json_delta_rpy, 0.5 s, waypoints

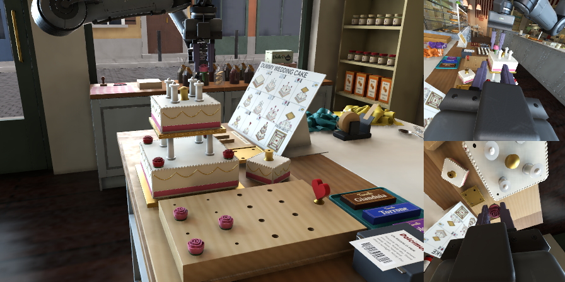R 326 -143 1066, 0 0 -100, -100 -8 0, 26. L 309 74 1071, 12 -99 4, -99 -12 -2, 33. Base. Camera 392 -1111 1182, -4 95 -32, 100 5 0

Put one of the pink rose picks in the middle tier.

{"right": {"position": {"x": -9.9, "y": -9.1, "z": -16.2}, "rotation": {"roll": 0.0, "pitch": 0.0, "yaw": -0.1}, "grip": 0.00}, "left": {"position": {"x": 0.4, "y": -0.1, "z": 0.2}}, "base": {"forward": 0.0, "left": -0.1, "turn_left": 0.0}}
